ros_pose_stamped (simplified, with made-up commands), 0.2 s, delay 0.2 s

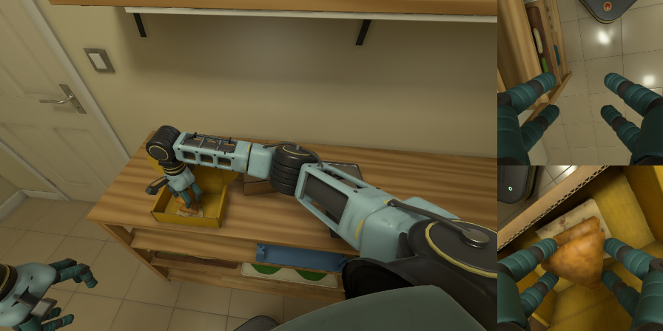R 535 -31 947, 0 0 -100, 93 36 0, 42, tips 19 -29 130, 19 30 131, -19 30 131, -19 -31 131. L 358 239 1005, 0 -17 -99, -71 70 -12, 44, tips 18 30 131, 19 -30 131, -19 -30 131, -19 30 131. Base. Head -28 46. Camera 124 -36 1472, 61 -32 -73, -47 -88 0
right_pose: {position: {x: 0.5354, y: -0.0305, z: 0.9469}, orientation: {x: 0.564, y: 0.826, z: -0.001, w: 0.001}}
right_gripper: {position: 0.0424}
right_thumb: {thumb_x: 0.0190, thumb_y: -0.0289, thumb_z: 0.1303}
right_index: {index_x: 0.0186, index_y: 0.0297, index_z: 0.1306}
right_middle: {middle_x: -0.0186, middle_y: 0.0297, middle_z: 0.1308}
right_ring: {ring_x: -0.0186, ring_y: -0.0307, ring_z: 0.1310}
left_pose: {position: {x: 0.3579, y: 0.2389, z: 1.0050}, orientation: {x: 0.381, y: -0.921, z: 0.077, w: 0.032}}
left_gripper: {position: 0.0443}
left_thumb: {thumb_x: 0.0184, thumb_y: 0.0302, thumb_z: 0.1311}
left_index: {index_x: 0.0186, index_y: -0.0303, index_z: 0.1310}
left_middle: {middle_x: -0.0186, middle_y: -0.0297, middle_z: 0.1307}
left_ring: {ring_x: -0.0186, ring_y: 0.0298, ring_z: 0.1307}
base: {forward: 0.0000, left: 0.0000, turn_left: 0.000}
head: {pan: -0.490, tilt: 0.811}

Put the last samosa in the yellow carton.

right_pose: {position: {x: 0.5376, y: -0.0294, z: 0.9120}, orientation: {x: 0.564, y: 0.826, z: 0.000, w: 0.001}}
right_gripper: {position: 0.0390}
right_thumb: {thumb_x: 0.0188, thumb_y: -0.0285, thumb_z: 0.1302}
right_index: {index_x: 0.0186, index_y: 0.0272, index_z: 0.1302}
right_middle: {middle_x: -0.0186, middle_y: 0.0271, middle_z: 0.1303}
right_ring: {ring_x: -0.0186, ring_y: -0.0276, ring_z: 0.1305}
left_pose: {position: {x: 0.3581, y: 0.2389, z: 1.0050}, orientation: {x: 0.381, y: -0.921, z: 0.076, w: 0.032}}
left_gripper: {position: 0.0438}
left_thumb: {thumb_x: 0.0184, thumb_y: 0.0301, thumb_z: 0.1309}
left_index: {index_x: 0.0186, index_y: -0.0304, index_z: 0.1307}
left_middle: {middle_x: -0.0186, middle_y: -0.0300, middle_z: 0.1308}
left_ring: {ring_x: -0.0186, ring_y: 0.0302, ring_z: 0.1308}
